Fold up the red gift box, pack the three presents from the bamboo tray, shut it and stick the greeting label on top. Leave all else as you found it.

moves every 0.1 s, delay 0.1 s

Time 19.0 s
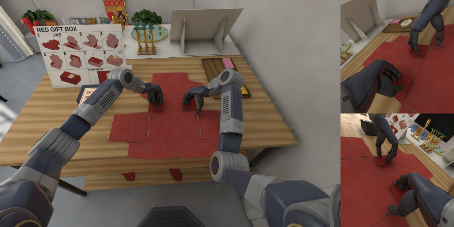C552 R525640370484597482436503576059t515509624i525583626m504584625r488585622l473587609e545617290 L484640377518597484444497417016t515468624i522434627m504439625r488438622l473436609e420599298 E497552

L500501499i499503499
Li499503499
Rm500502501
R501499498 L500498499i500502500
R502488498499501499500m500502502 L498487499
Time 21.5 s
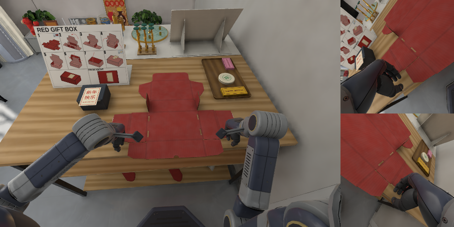C552 R560634323515598484489518598014t515533624i521562625m504562625r488562622l473564609e550632252 L451634318487598482499482402014t515468624i521439626m504439626r488438622l473436609e395608262 E497552

hold
R499504499 L501504499500500501500
R496512499500501498500 L503512500500500502500
R495518499 L505517501500500503500
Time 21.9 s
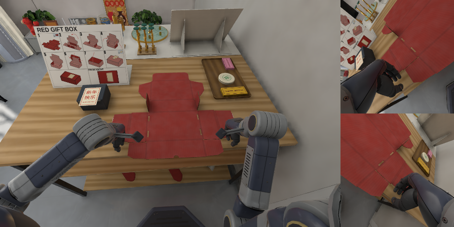C552 R560635323515598484488518598014t515532624i521562625m504562625r488562622l473564609e550632252 L451635318487597482499482402014t515468624i521439626m504439626r488438622l473436609e395608262 E497552

R496518500501500498500 L504518501
R497513500 L502514500
R498507499500500499500 L502507499
R497502498 L504502499
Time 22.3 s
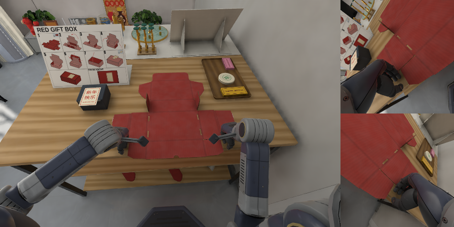C552 R558642324517597484489518598014t515532624i521561625m504562625r488562622l473564609e551632245 L452642319484597482499481402014t515468624i521439626m504439626r488438622l473436609e397609261 E497552

R494502498 L507502499i500499500
R492502499i501501501 L509501499
R492502499 L509501499i501497501
R494501498500500504500i501503502 L506501500500500497500i501496501
